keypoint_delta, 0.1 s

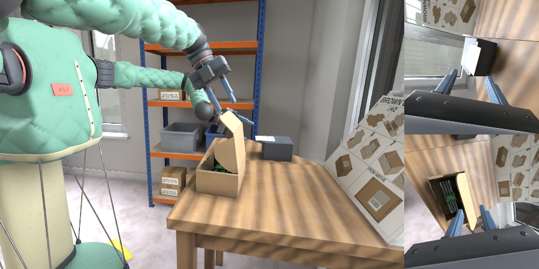R 68 64 645, 48 86 -15, 83 -50 -25, 37. L 197 211 929, 91 37 -20, -36 93 9, 64. Base. Camera 1110, 0 24 97, 100 -1 0

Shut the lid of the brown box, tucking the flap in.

R562486482409509528423551524 L500500500 B500500500
